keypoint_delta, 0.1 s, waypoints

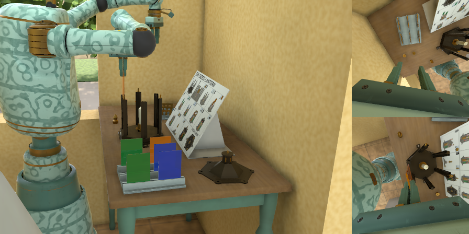R -211 271 1480, -3 99 11, 97 1 22, 3. L -104 175 1856, 0 100 0, -41 -1 -91, 43. Base. Camera 1336, 1 29 96, 100 -2 0

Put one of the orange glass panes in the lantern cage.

R496508515510501484502500482 L500500500 B500501500
